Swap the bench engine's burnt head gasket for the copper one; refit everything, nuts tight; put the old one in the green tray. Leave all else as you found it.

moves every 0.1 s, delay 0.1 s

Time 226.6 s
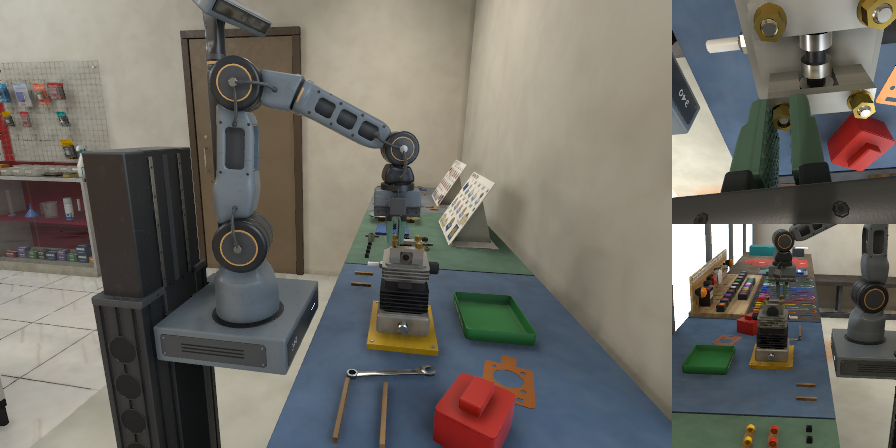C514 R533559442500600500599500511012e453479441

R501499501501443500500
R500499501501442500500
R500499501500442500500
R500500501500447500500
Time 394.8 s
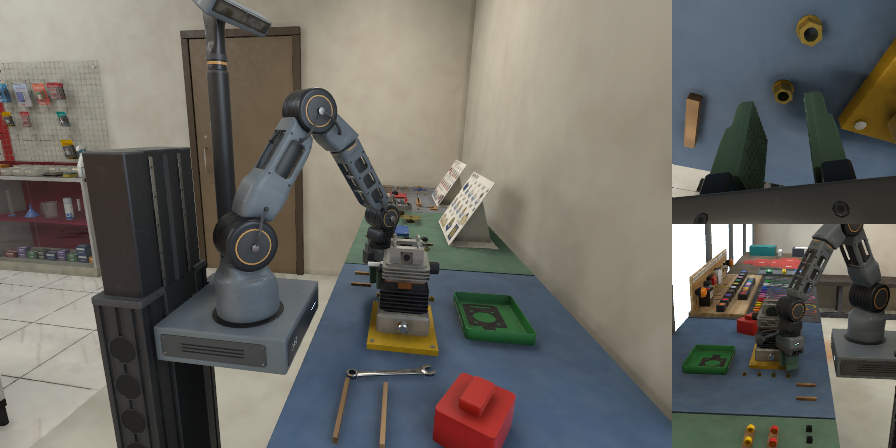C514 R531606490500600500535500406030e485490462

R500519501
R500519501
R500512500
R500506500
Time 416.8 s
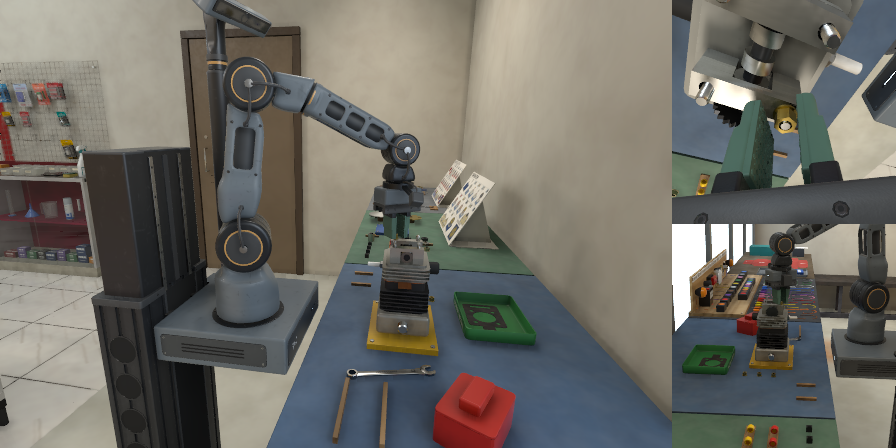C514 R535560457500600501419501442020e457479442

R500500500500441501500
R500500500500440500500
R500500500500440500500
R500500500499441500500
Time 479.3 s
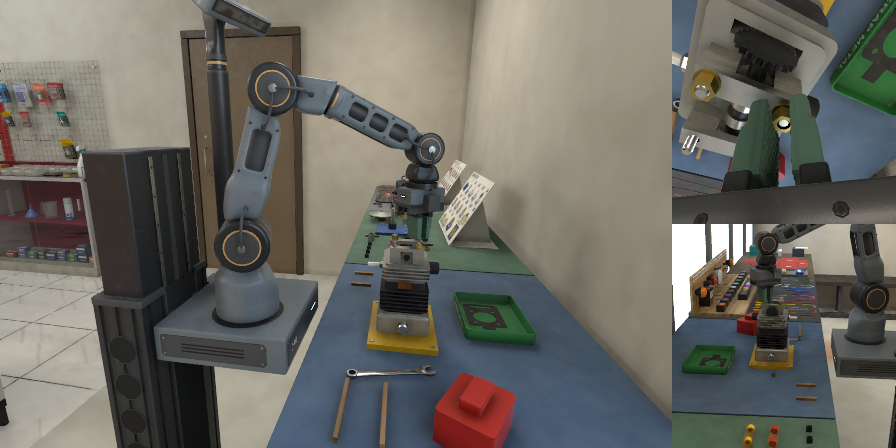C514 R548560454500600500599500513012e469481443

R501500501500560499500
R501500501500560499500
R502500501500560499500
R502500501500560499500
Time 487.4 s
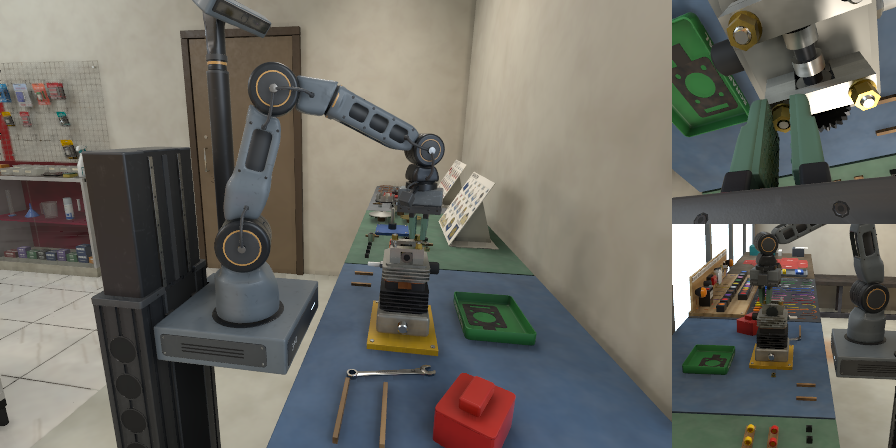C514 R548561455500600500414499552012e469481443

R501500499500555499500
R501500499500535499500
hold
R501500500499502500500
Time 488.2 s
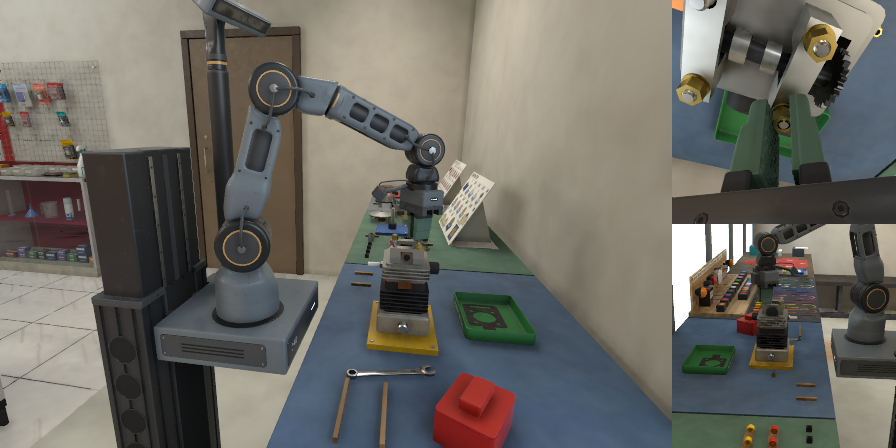C514 R548561455500600500463500593012e469481443

hold
R500500500500499500500
R499500501500495500500
R500500500500475500500
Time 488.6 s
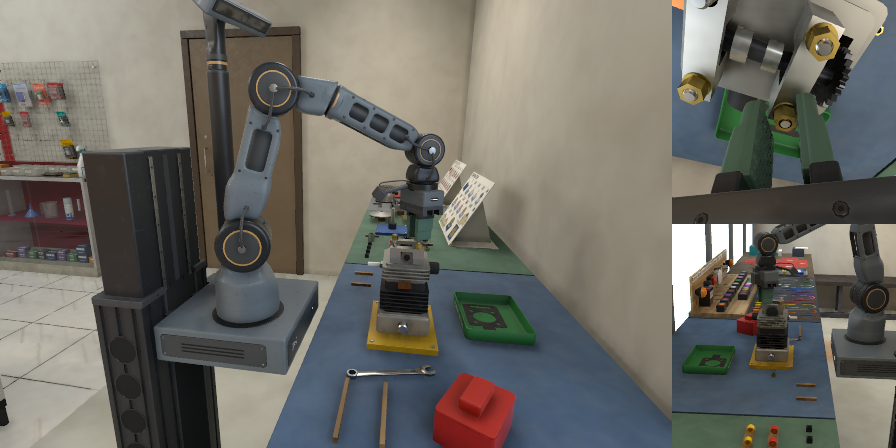C514 R548561455500600500457500590020e469481443

R500500500500454501500
R500500500500443501500
R500500500500441500500
R500500499500441500500
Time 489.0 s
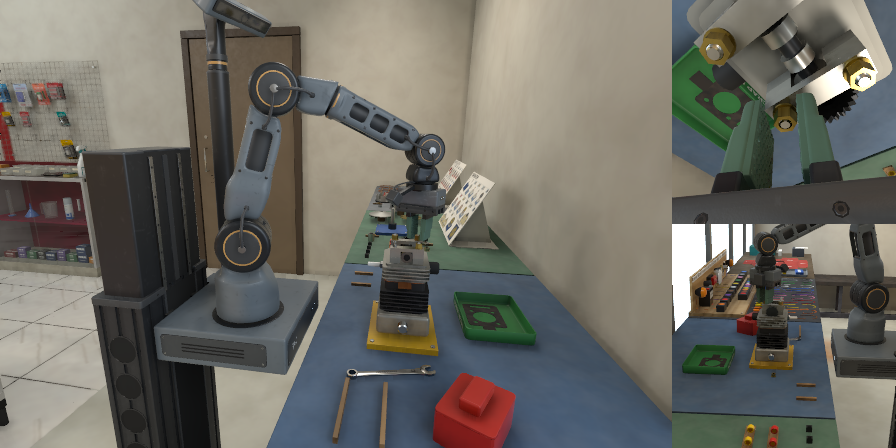C514 R548561455500600500405500530020e469481443

R500500500500441501500
R500500500500441501500
R500500500500441500500
R500499500500441500500
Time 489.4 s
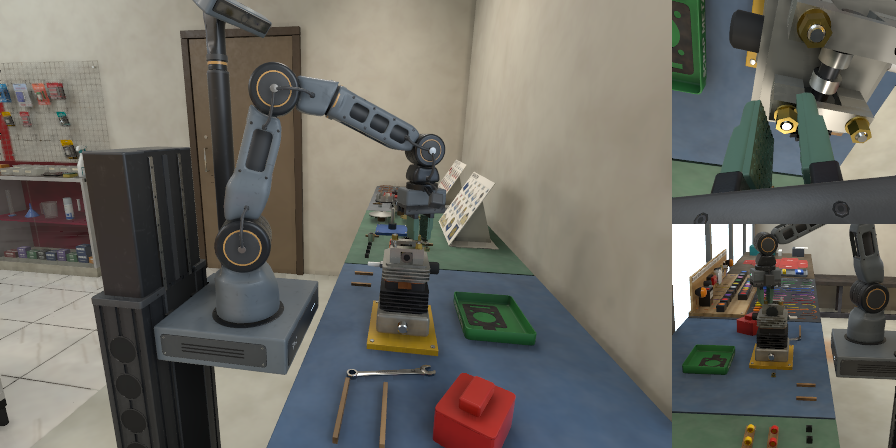C514 R548561455500600500410500456020e469481443

R500499500500440501500
R500500500500440501500
R500501500500441500500
R500500500500441500500
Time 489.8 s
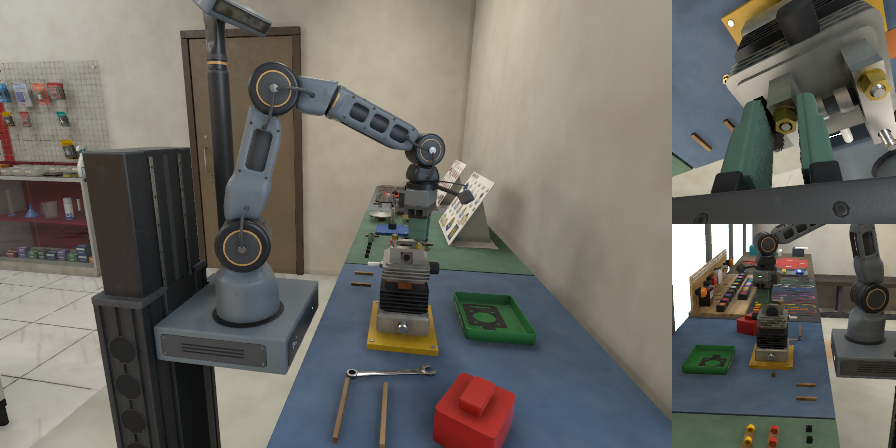C514 R548561455500600500477500403020e469481443

R500500500500441501500
R500500500500441501500
R500500500500441500500
R500500500500440500500
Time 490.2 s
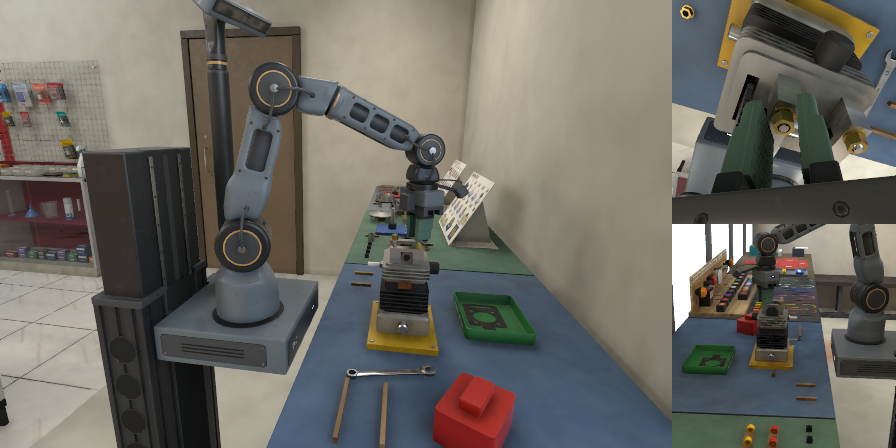C514 R548561455500600500568500426020e469481443

R500500500500440500500
R500500500500441500500
R500499499500441500500
R500500499499441501500
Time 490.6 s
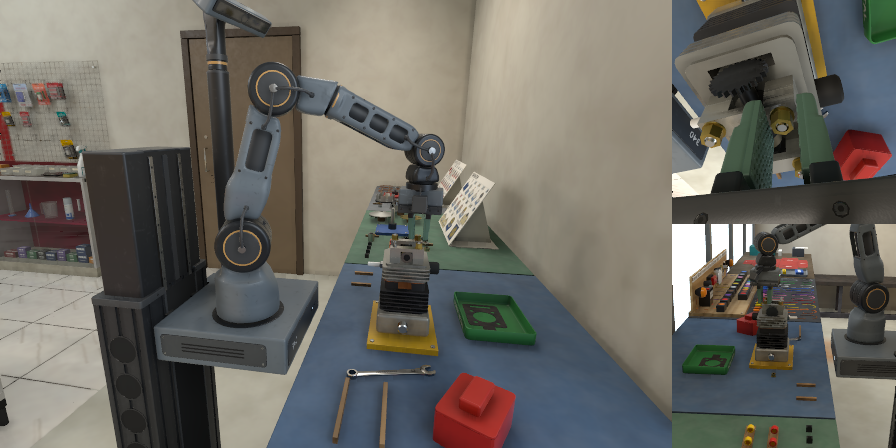C514 R548561455500600501600500494020e469481443

R500500500499441501500
R500500501500441500500
R500500500500445500480
R500500499500465500500
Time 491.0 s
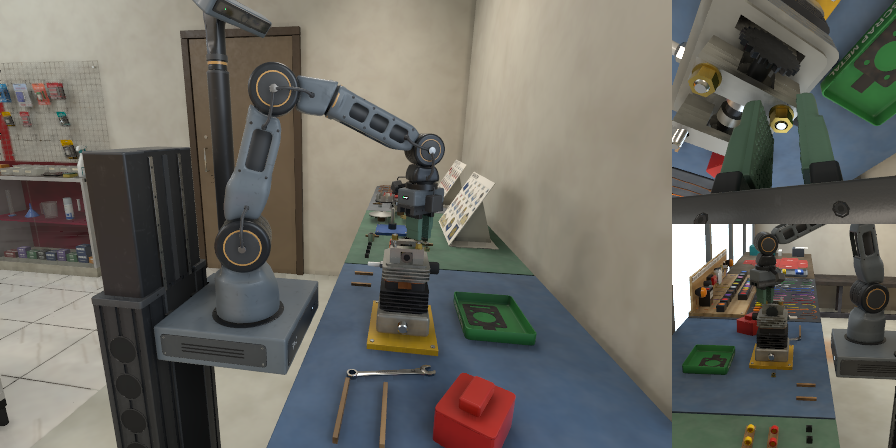C514 R548561455500600500566500575020e469481443

R500500500500486500500
hold
hold
hold
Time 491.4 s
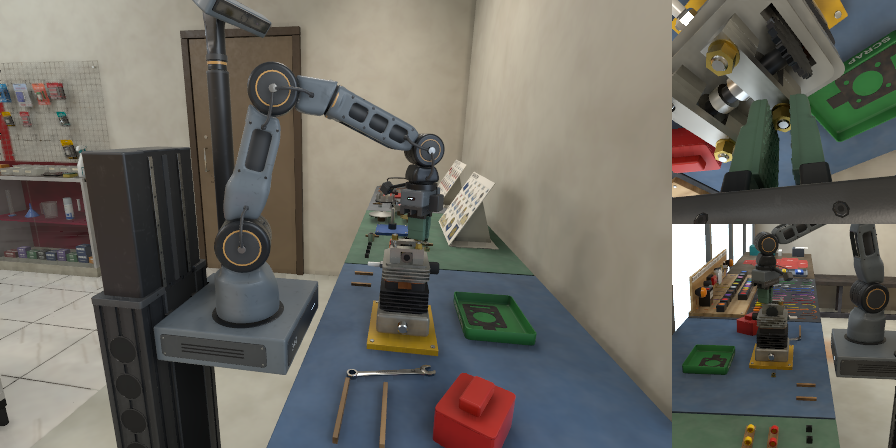C514 R548561454500600500561500579012e469481443

R500500501500505500500
R500500501500525500500
R500500501500546500500
R500500501500557500500
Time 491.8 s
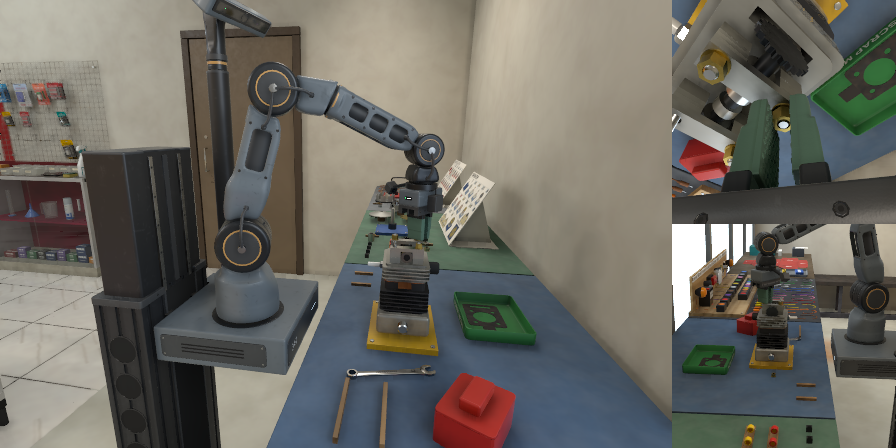C514 R548561454500600500584500554012e469481443

R501500501500560499500
R501500501500561499500
R501500501500561499500
R502500501501560499500
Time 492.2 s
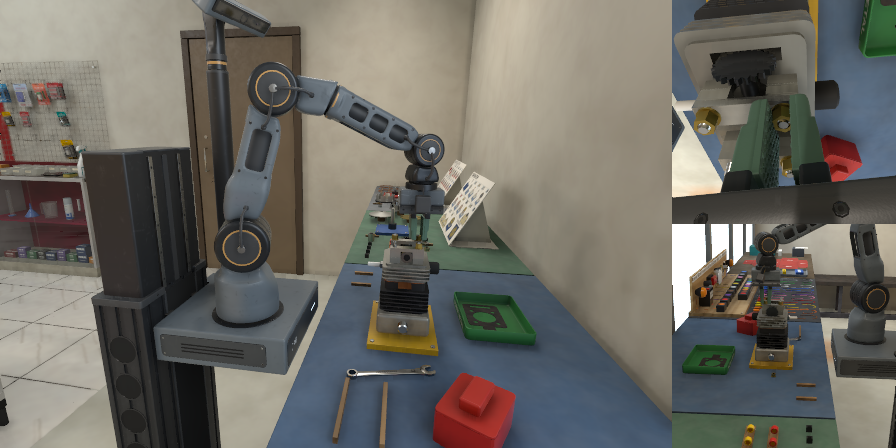C514 R548561454500600500596500470012e469481443

R502500501500560499500
R502500501500560499500
R502500501500561499500
R503500501500561498500
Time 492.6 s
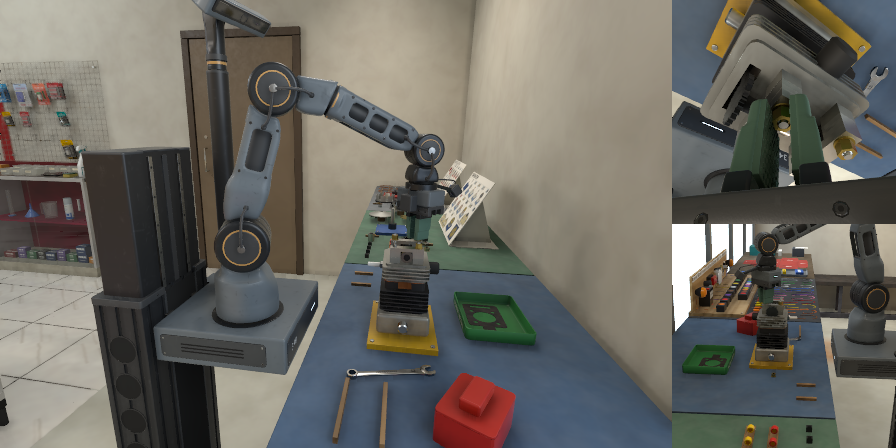C514 R547561455499600500528500404012e469481443

R503500501500560498500
R503500500500560498500
R503500500500560499500
R503500500500561499500
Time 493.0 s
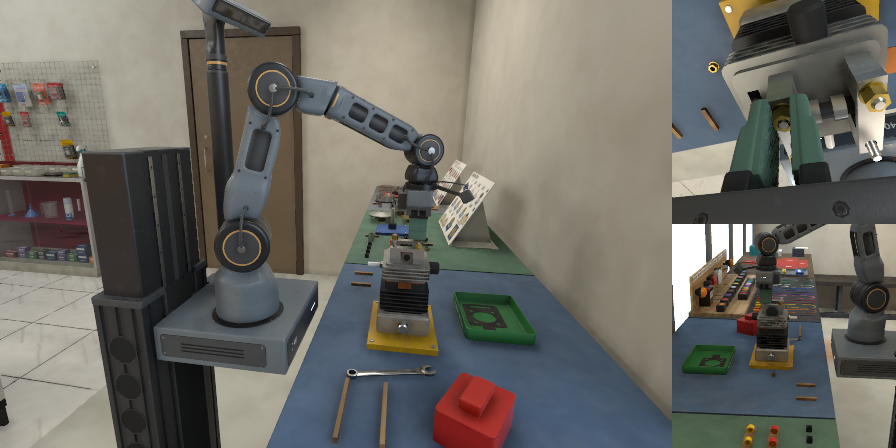C514 R547561455499600500455500411012e469481443

R503500500500561498500
R503500499500560498500
R502500499500560499500
R502500499500561499500
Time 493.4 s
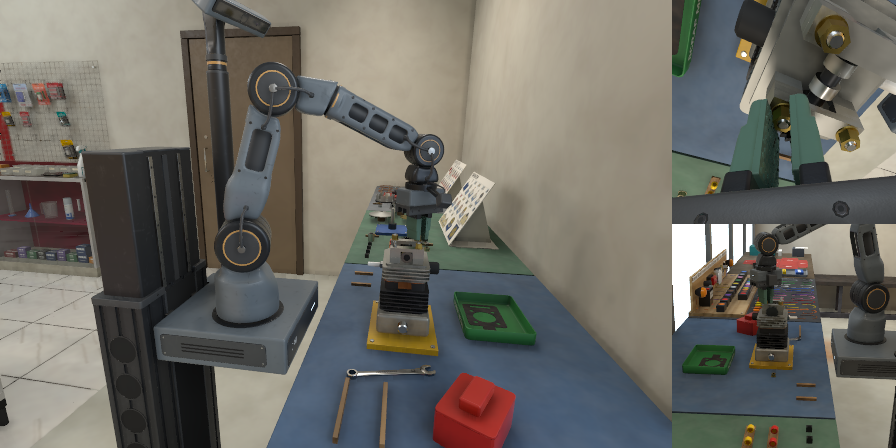C514 R548561455499600501401500488012e469481443

R502500499499561499500
R502500499499560499500
R501500499500560499500
R501500499500560499500
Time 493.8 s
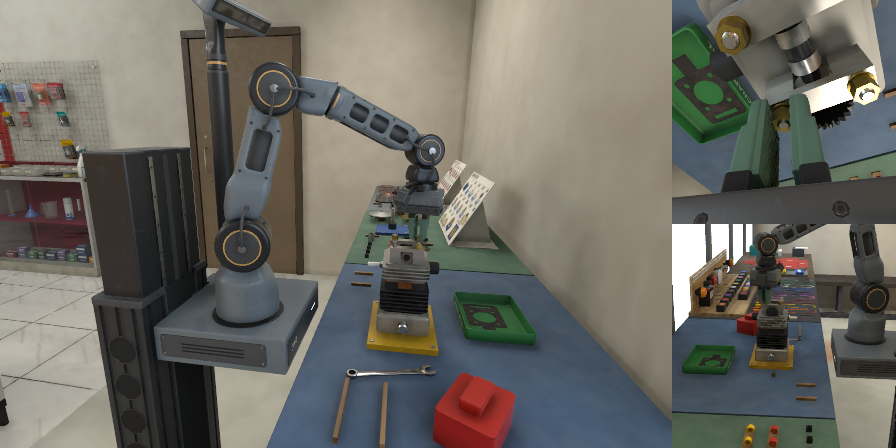C514 R548561455499600500420499560012e469481443

R501500499500556499500
R501500499499536499500
hold
hold
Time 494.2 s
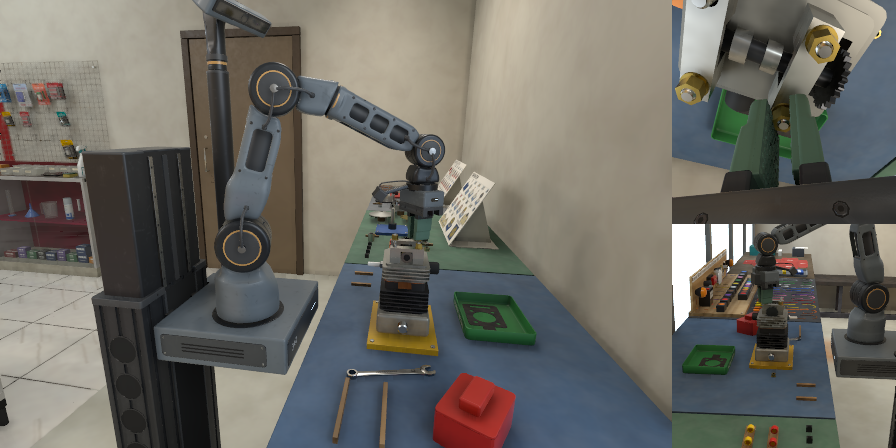C514 R548561455500600500463500593012e469481443

R500500499500500500500
hold
hold
R500500499500500500510
R500500499500500500508
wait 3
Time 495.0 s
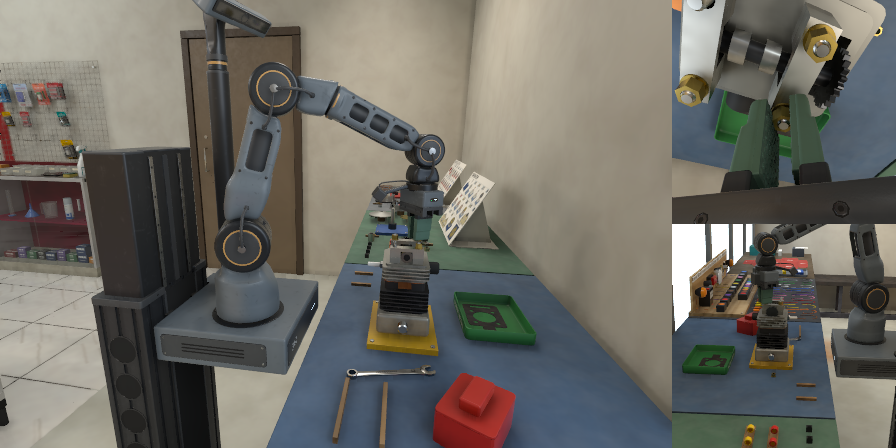C514 R548561455500600500463500593015e469481443

R500500500
R500500501500496500500
R500500500500476500500
R500500500500455500500
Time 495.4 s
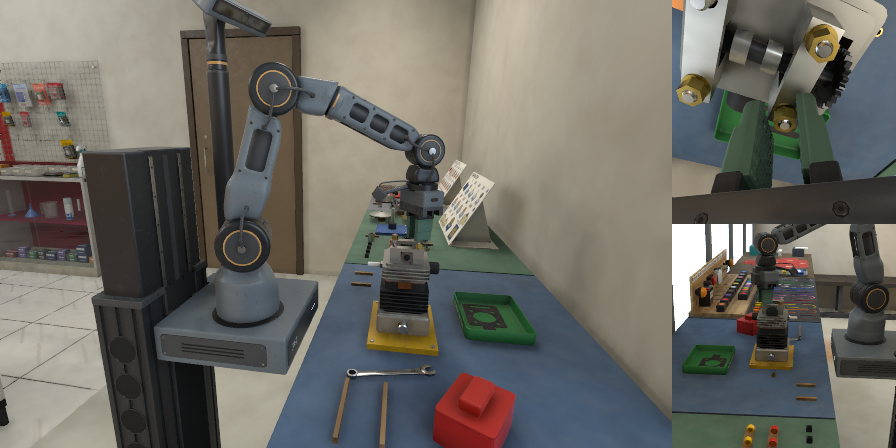C514 R548561455500600500450500587020e469481443

R500500500500445500500
R500500500500443500500
R500499500500443500500
R500499500500443501500
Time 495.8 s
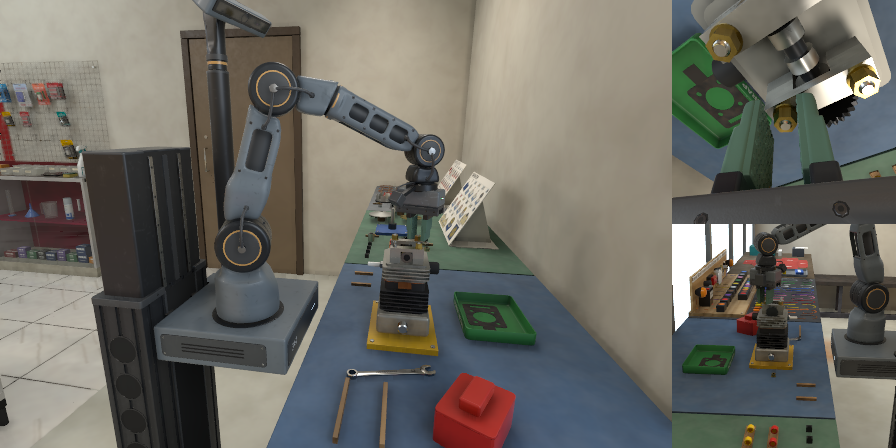C514 R548561455500600500406500533020e469481443

R500500500500443501500
R500500500500444500500
R500500500500444500500
R500500500500443501500
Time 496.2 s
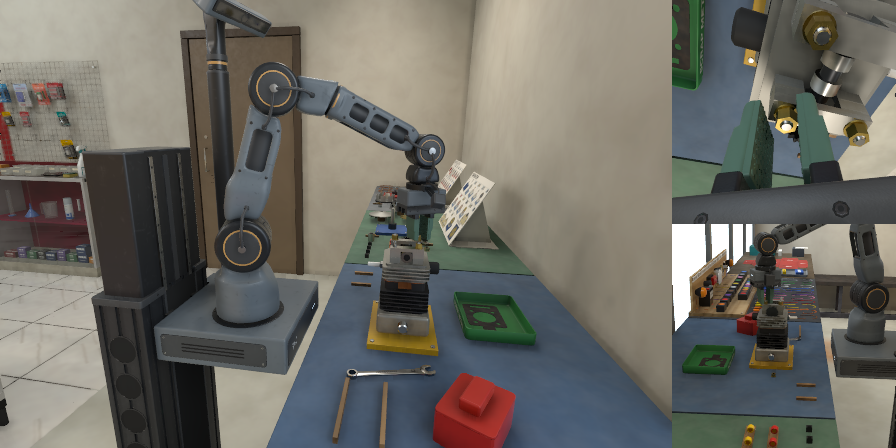C514 R548561455500600500412501452020e469481443

R500500500499443501500
R500500500500443500500
R500500500500443500500
R500500499500443501500
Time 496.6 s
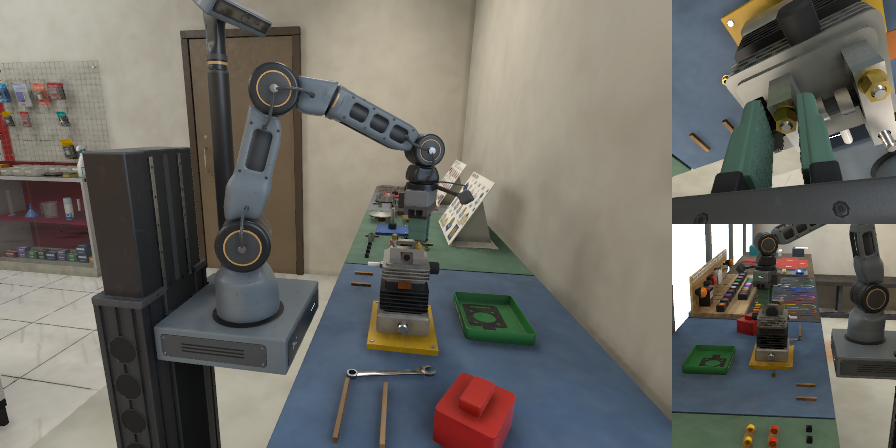C514 R548561455500600500487500401020e469481443

R500500500500443501500
R500499500500443500500
R500499500500443500500
R500500500500443500500
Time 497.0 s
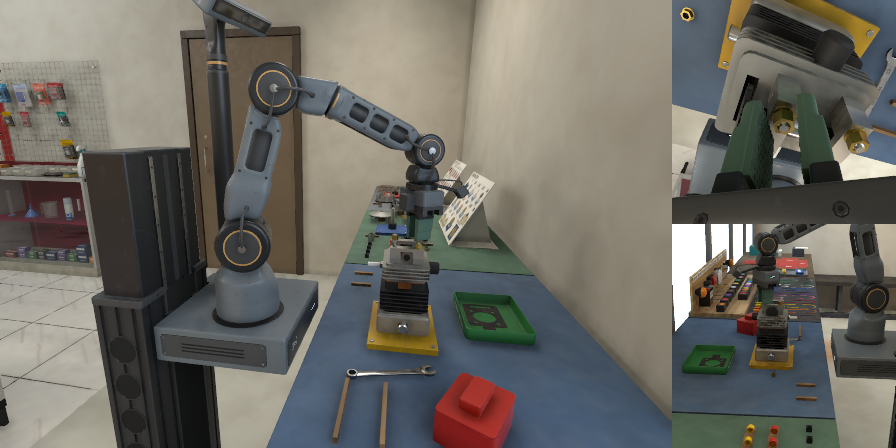C514 R548561455500600500557500418020e469481443

R500500500500443501500
R500500500500447501480
R500500500500467500500
R500500500500488500500
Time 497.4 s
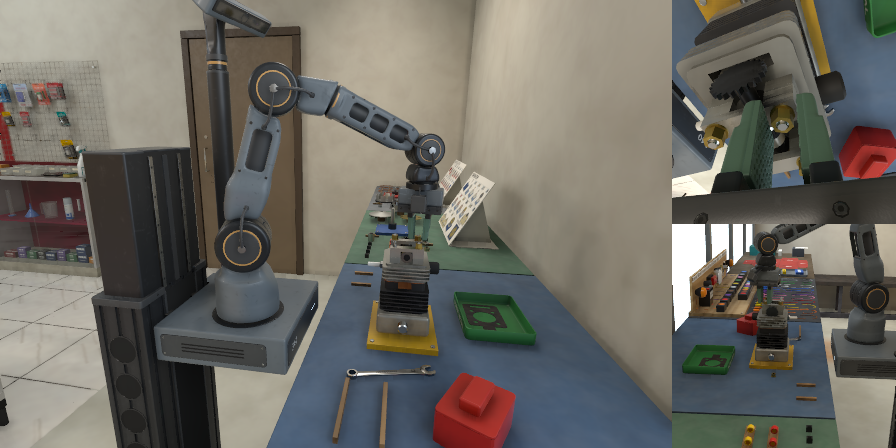C514 R548561455500600500598500482020e469481443

hold
hold
hold
R501500499500504499500
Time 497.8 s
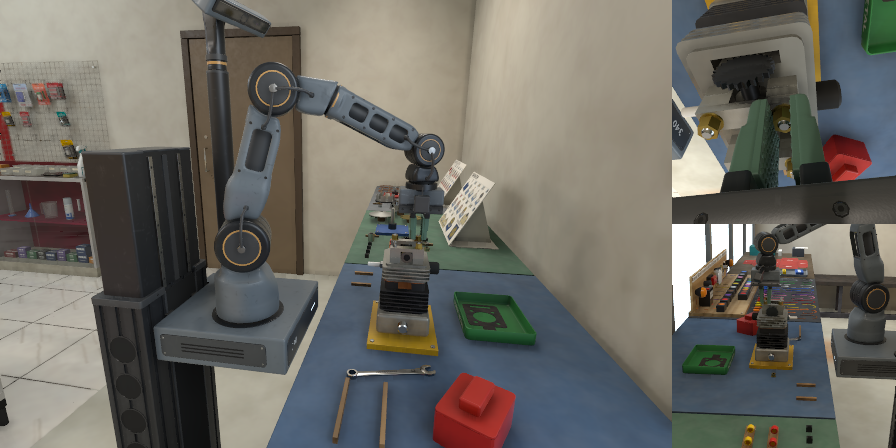C514 R548561455500600500599500486012e469481443

R501500499500523499500
R501500499500545499500
R501500499500556499500
R501500500500558499500
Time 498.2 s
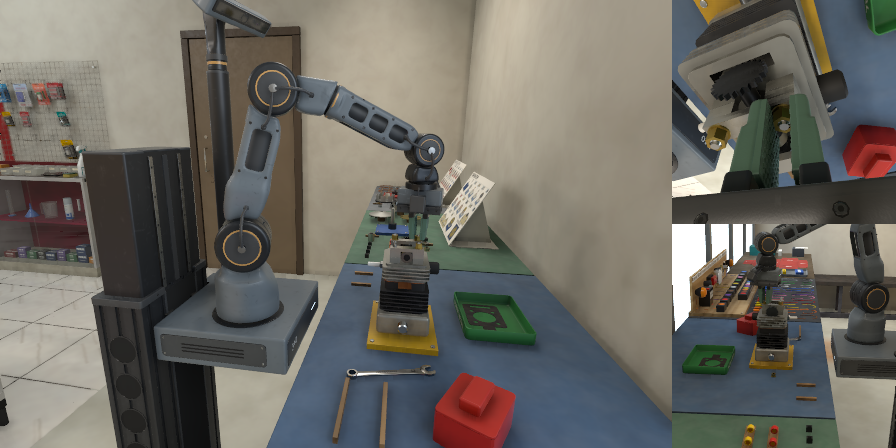C514 R548561455500600500578500437012e469481443

R501500500500558500500
R501500500500557500500
R501500500500557499500
R501500500500556499500
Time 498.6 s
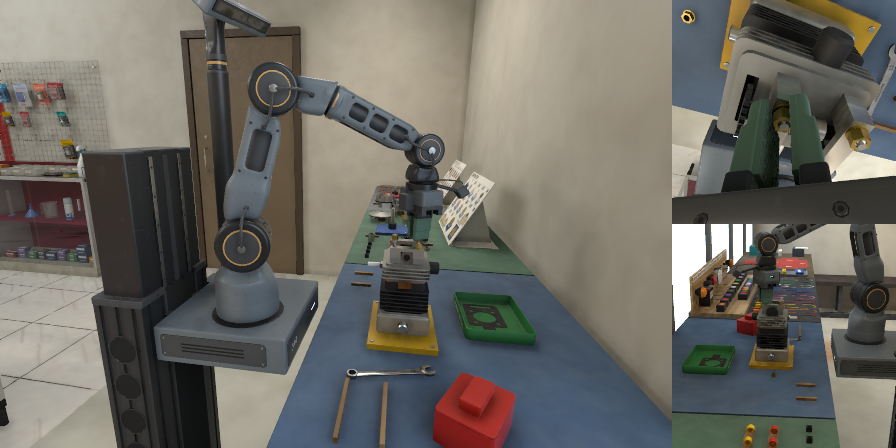C514 R548561455500600500505500400012e469481443

R501500500500556499500
R501500500500555499500
R501500500500555499500
R501500500500554499500
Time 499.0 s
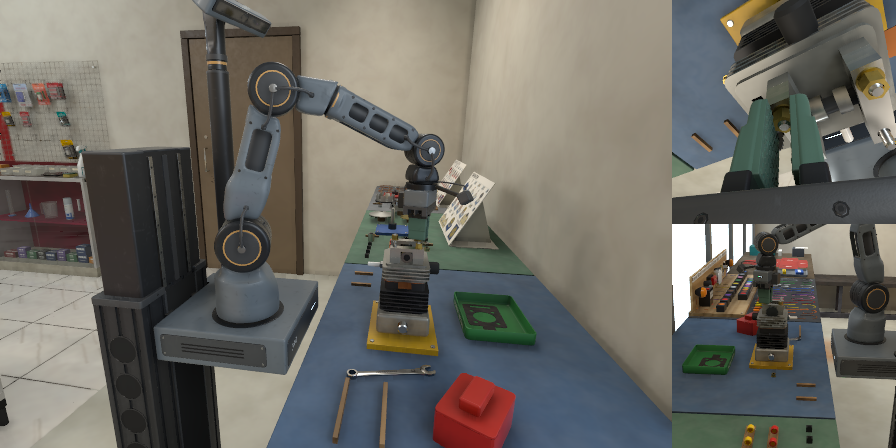C514 R548561455500600500439500421012e469481443

R501500500500553499500
R501500500500553499500
R501500500500552499500
R501500500500551499500
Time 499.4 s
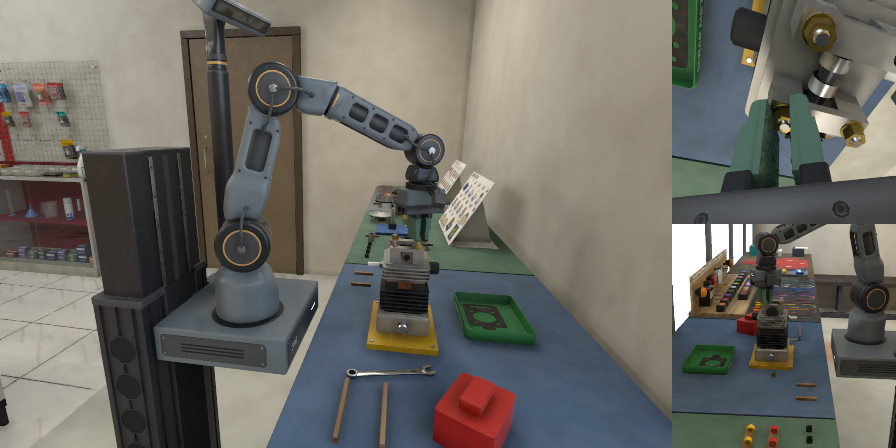C514 R548561454500600500401500488012e469481443

R501500500500550499500
R502500500500549499500
R502500500500546499500
R502500500500544499500
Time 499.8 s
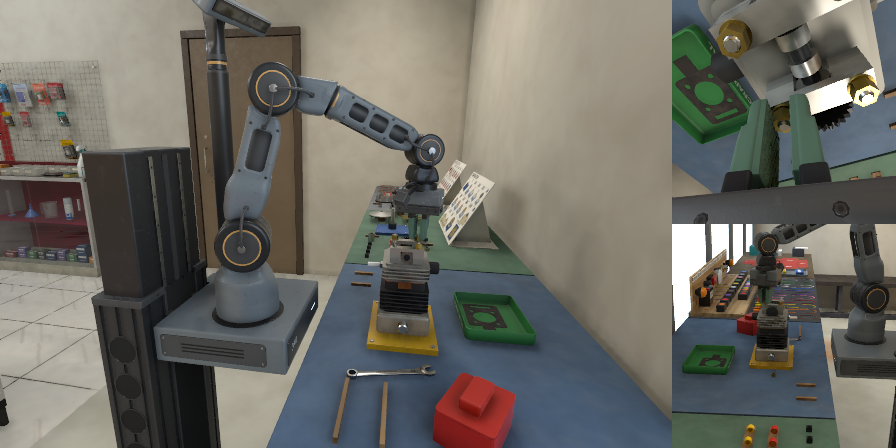C514 R548561455499600500422499563012e469481443

R502500500500539499500
R502500500500533499500
R502500500500521499500
hold
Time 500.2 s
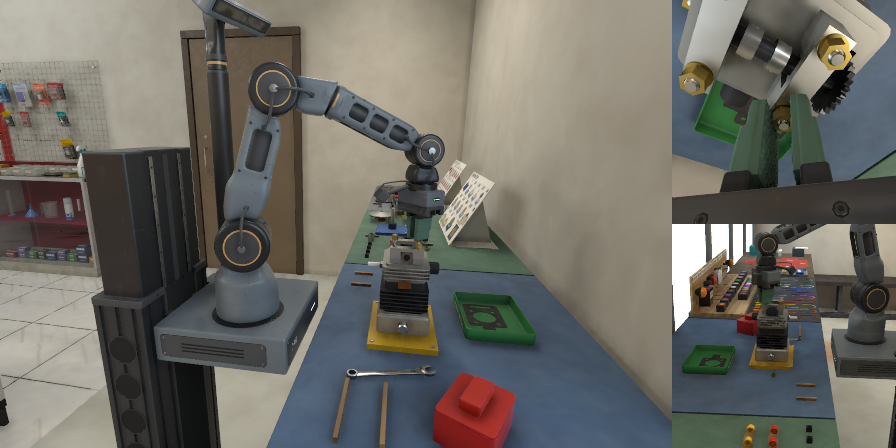C514 R548561455500600500458500591013e469481443

hold
hold
R500500500500500500512
hold
hold
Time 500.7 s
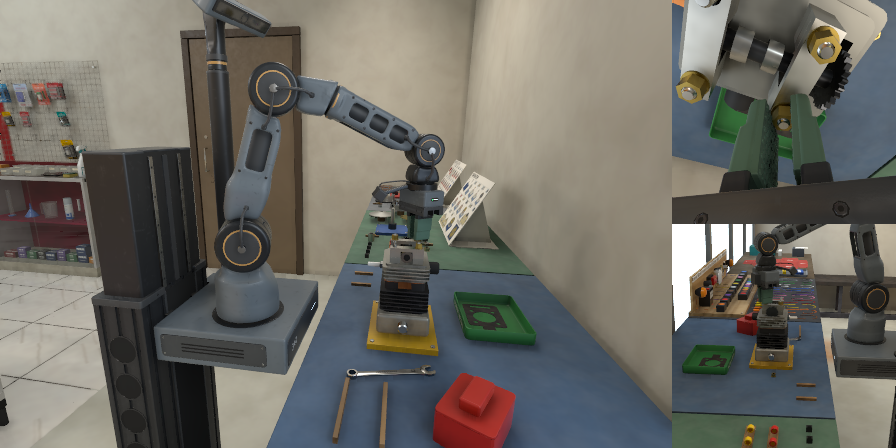C514 R548561455500600500459500591020e469481443

hold
hold
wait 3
R500492499
R500483503500497500500
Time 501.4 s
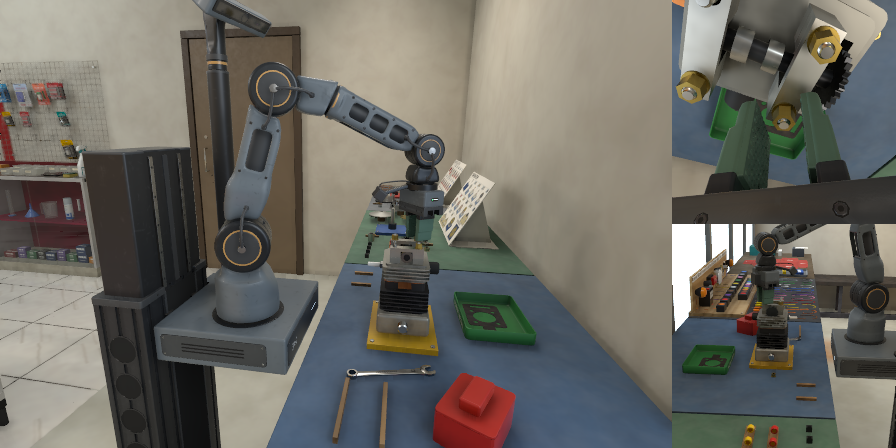C514 R548560455500600500459500591025e469481443

R497480522500479500500
R494483542499460500500
R493486550499450500500
R493490548500448501503
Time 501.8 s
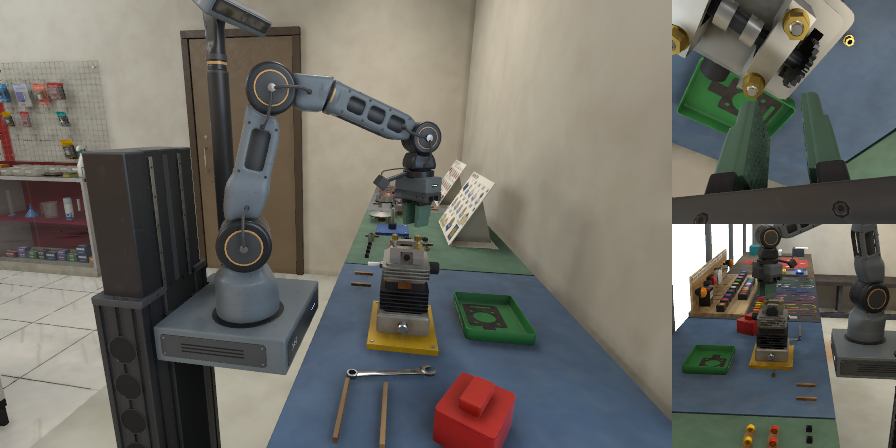C514 R547553466500600499427501569025e467481446

R493499541501448501500
R495509535501448501500
R496519527500448500500
R498527521500448500500
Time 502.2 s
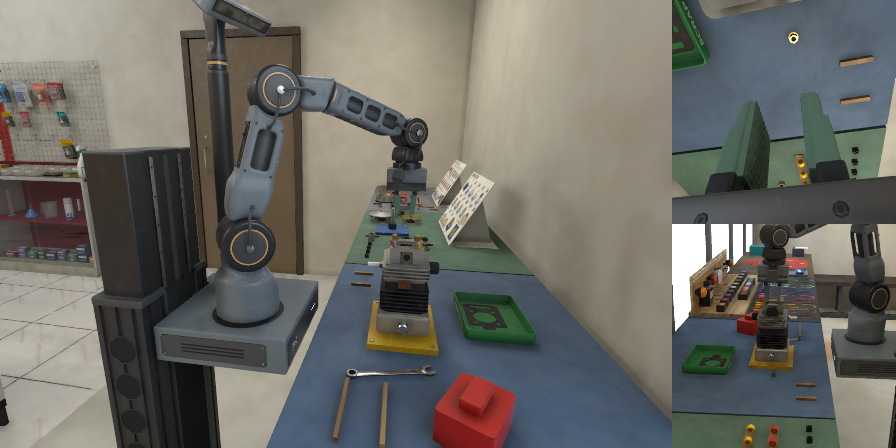C514 R544555484500600500401500489028e470482450

R499538514500448501500
R500546508500448501500
R500552503500448501500
R500555501501448500500
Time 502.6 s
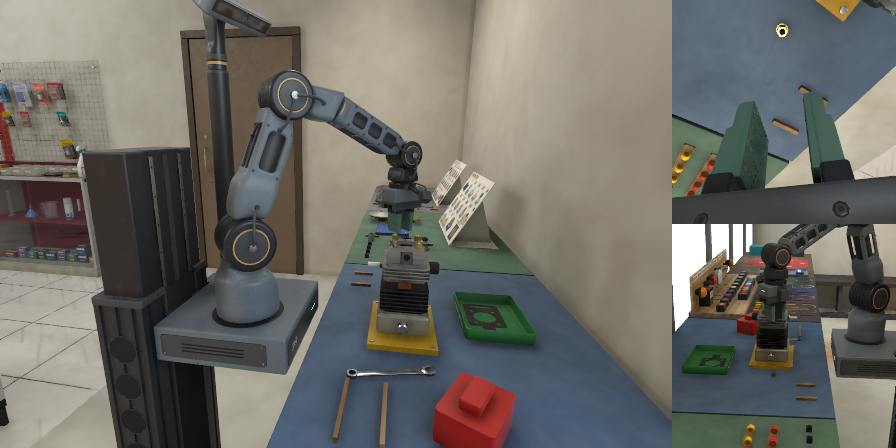C514 R543574488500600499436499423028e477484454

R500556500501448500500
R500556500500447500500
R500556500500447500500
R500552500500451500500
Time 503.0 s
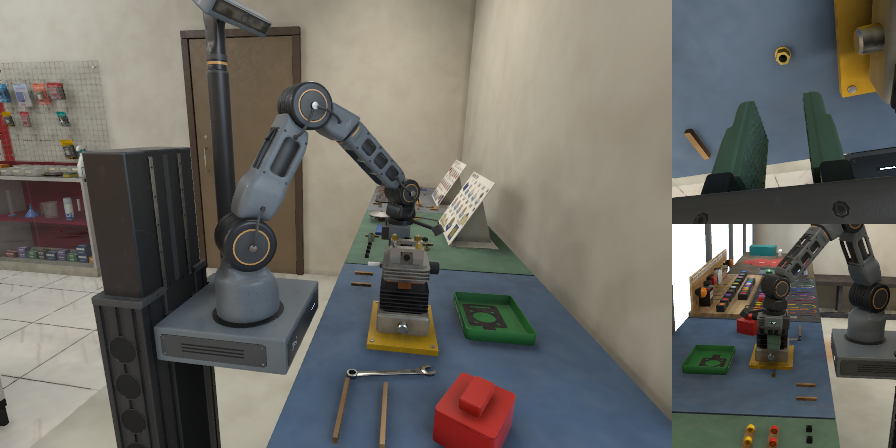C514 R543595488500600500498500400028e488491460

R500532500500470500500
R500511500500489500500
hold
hold
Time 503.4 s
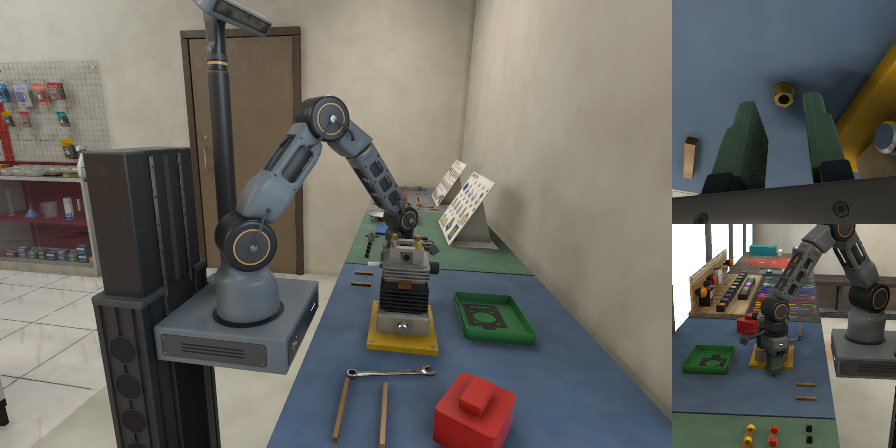C514 R543606488500600500534500406028e492494462

R500508500500500500497
R499516500
R500517500
R500512500
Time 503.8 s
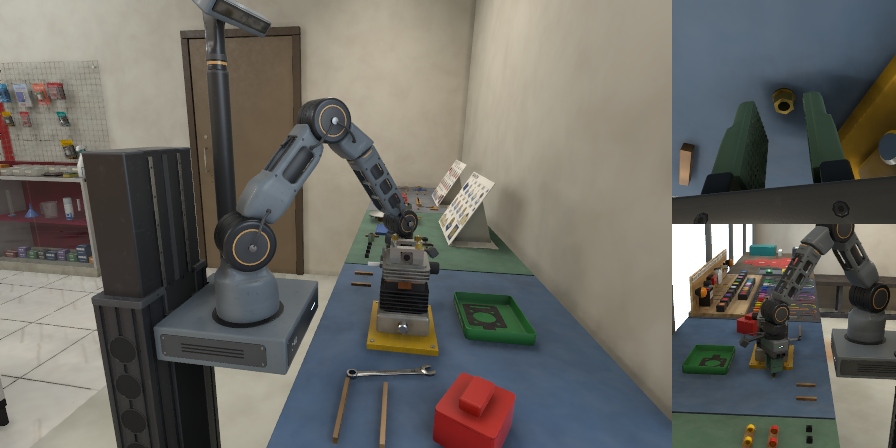C514 R543611488500600500534500406025e495496463

hold
hold
R500500500500500500475
hold
